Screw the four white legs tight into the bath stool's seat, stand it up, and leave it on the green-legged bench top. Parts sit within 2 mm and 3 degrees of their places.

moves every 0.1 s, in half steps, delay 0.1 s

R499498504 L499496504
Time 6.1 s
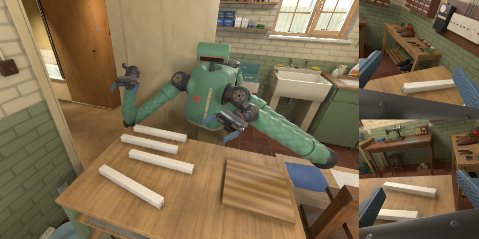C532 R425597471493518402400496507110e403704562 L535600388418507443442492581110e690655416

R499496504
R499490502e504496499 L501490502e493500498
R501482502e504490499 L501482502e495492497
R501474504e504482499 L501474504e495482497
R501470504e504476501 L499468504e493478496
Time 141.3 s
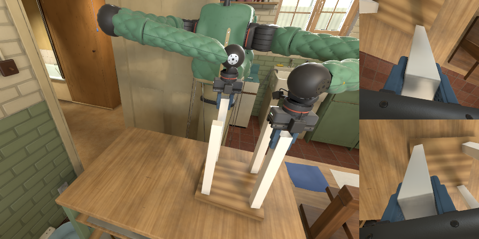C532 R551592420500600500598500479036e433511458 L581592356500600500599500484036e697532407

R500498504500610502500 L498496504500610500500e487500491
R498498504500612500500 L500496502500614500500
R498498504500612500500e504496498 L498496502500612500500
R498498504500614500500 L498496504498612500500e489504493
R498498504500614500500 L498496504498614500500
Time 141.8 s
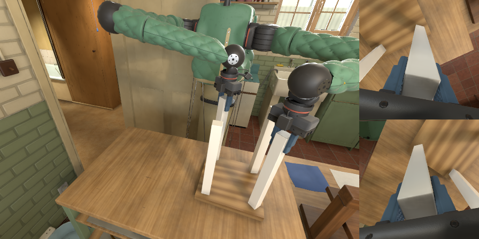C532 R551592420500600500538500408036e434508458 L581592356500600500543500410036e697532407

R498498504500612500500 L498496502500612500500e491498493
R500498504500614500500e510496495 L498496502500614500500
R500498504500614500500 L498496504498614500500
R500498504500612500500 L498496504498614502500
R498498504500612500500e506494497 L498496504500612500500
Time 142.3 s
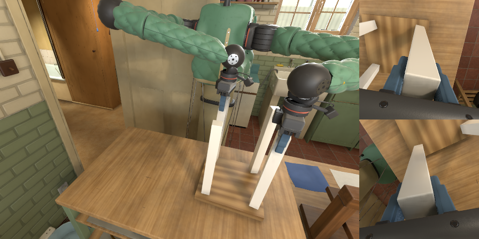C532 R551592420500600501440500420036e435504458 L581592356500600500445500416036e697531407

R498498502500614500500 L498496502500614500500
R498498502500614500500 L498496504500614502500e489504493
R500498504498612500500 L498496504500612502500
R500498504498612500500e512492495 L498496504498598502500
R500498504498612500500 L498496504500576500500
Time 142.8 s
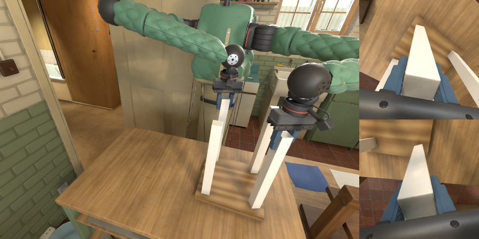C532 R551592420500600501400500508036e436501458 L581592356500600500400500503036e697531407

R498498502500606500500e510486497 L498496504500550500500
R498498502500590500500 L498496504500524500500
R498498502498566500500
R500498504498532500500
hold
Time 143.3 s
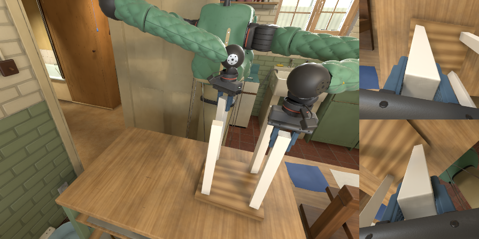C532 R551592420500600500440500580036e437496459 L581592356500600500409500541036e697531407

hold
hold
R498498502498492500524 L498496502500492500524
R498498504498480500500 L498496502500480500500e491498493
R498498504498456500500 L498496504500456500500
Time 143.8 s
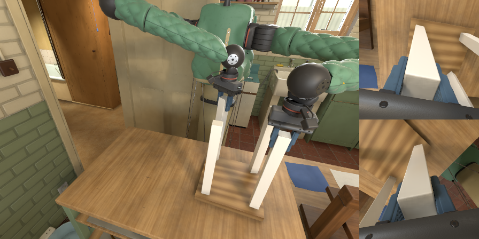C532 R551592420500600500440500580036e437496459 L581592356500600500407500538037e697531407

R498498504498430500500 L498496504500430500500
R498496502498408500500 L498496504498408500500
R500498504500394500500e499524492 L498496504498394500500e491502493
R500498504500388500500 L498496504500388500500
R500496504500386500500 L500496502500386500500
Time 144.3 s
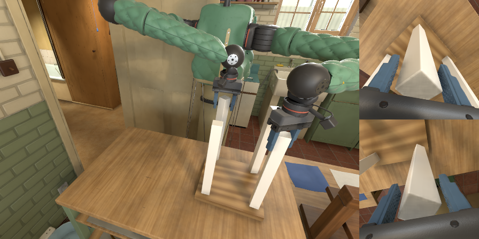C532 R551592420500600500404500529060e436500459 L581592356500600500403500475060e697531407

R498498504500386500500e499526494 L500498504500388500500e489506493
R498498502500388500500 L498498504500388500500
R498498502500390498500 L498496502500390500500
R498498504500388498500 L498498504500388500500e487504491
R498496504498388500500 L498496504500388500500
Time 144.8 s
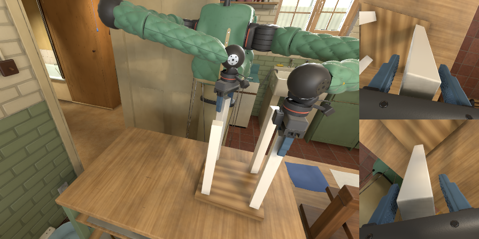C532 R551592420500600501432501426060e435504458 L581592356500600500480500402060e697532407

R498496504498388500500e505518493 L498494504500386500500
R500498504500388500500 L500496504500386500500
R500498504500386500500 L498496502500388500500e487504491
R498498504500386500500 L498498502500386500500
R498496502500386500500 L498496502500386500500
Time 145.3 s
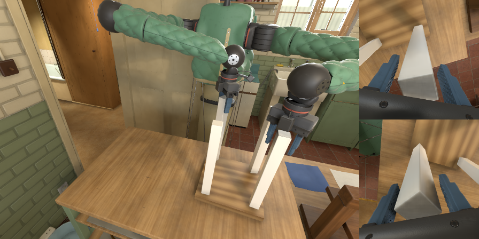C532 R551592420500600500528500404060e434508458 L581592356500600500573500431060e697532407

R498498502500388500500e502518496 L498496504500388500500e491504491
R498498504500388500500 L498496504500390500500
R498496504500386500500 L498496504500386500500
R500496504500388500500e502516496 L498496504500388500500e489504493
R500498504500390500500 L498496504500388500500
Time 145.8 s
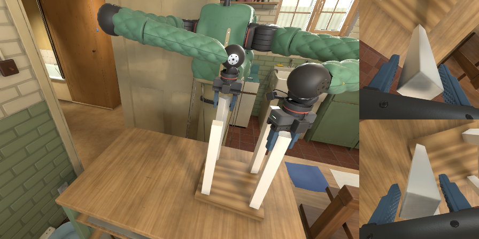C532 R551592420500600500596500472060e433511458 L581592356500600500597500526060e697532407

R498498504500390500500 L500496504500390500500
R498498502500402500500e502514496 L500496504500402500500e491504491
R498496502500422500460 L498496504500422500460
R500496504500454500460 L498496504500454500460
R498498504500484500460 L498496504500484500460
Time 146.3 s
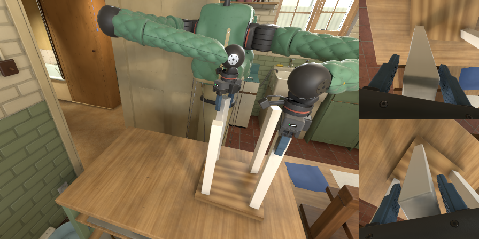C532 R551592420500600500586500550054e433512458 L581592356500600500548500588060e697532407

R498496504498498500490
R498496504498514500490 L498496502500514500500
R498498502500548500490 L498498502500548500460
R500498502500580500490 L498498504498580500490e489502493
R500498504500600502500 L498498504498602500490
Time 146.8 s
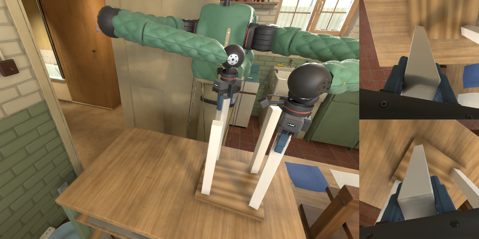C532 R551592420500600500593500537036e433513458 L581592356500600501560499580035e697533407

R500498504498610502500e508494495 L498498504498610500490
R498498502500612500500 L498498502500610500500e491502493
R496498502500614500500 L498498502498614500500
R496498504500610500500 L498498502498612500500
R498498504500614500500e510494495 L498498502498614500500e493502491
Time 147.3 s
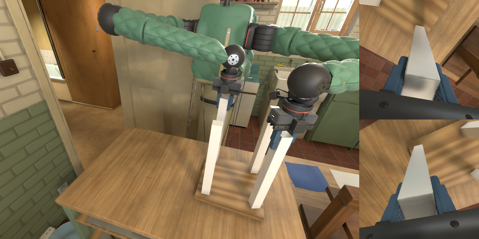C532 R551592420500600501582500443036e433510458 L581592356500600501600500493036e697532407

R500498504500612502500 L498498502498612500500
R500498504500614502500 L498498504498614500500
R498498504500614502500 L498498504498614502500e489502493
R498498504500614500500 L498498502498614502500
R498498504500612500500e510494495 L498498502500612502500
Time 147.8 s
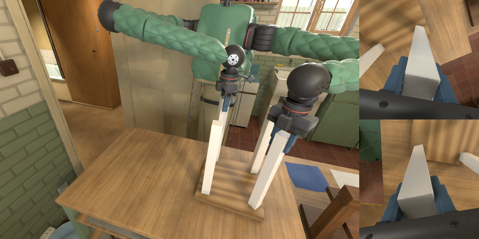C532 R551592420500600500495500400036e434508458 L582592356500600500547500412036e697532407

R498498502500612500500 L496498504498612502500
R498498502500614500500 L496498504498612502500
R498498504500612500500e508494497 L498498504500612502500e491504495
R500498504500612500500 L498498502500612502500
R500498504500612500500 L498498504500612502500
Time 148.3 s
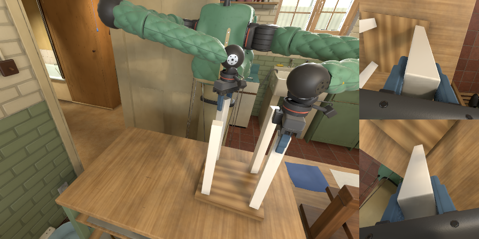C532 R551592420501600500412501452036e435504458 L581592356501600500450500414036e697531407

R500498504500612500500e510492495 L498498504500612502500e491504493
R498498504500614500500 L498498504500614502500
R498498504500612500500 L498498504500612502500
R498498502500610500500 L498498504500610500500e487502491
R500498502500602500500e512490495 L498498504500602500500
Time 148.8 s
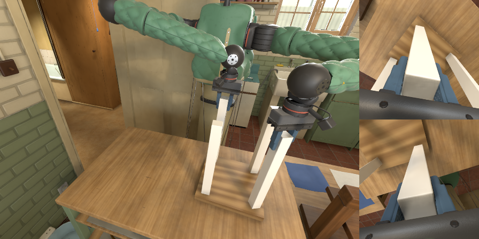C532 R551592420500600500413500549036e436500458 L582592356500600500400500497036e697531407

R500498502500578500500 L498498504500578500500
R500498504500540500500 L498498504500542500500
R498498504498512500500
L498498502
hold
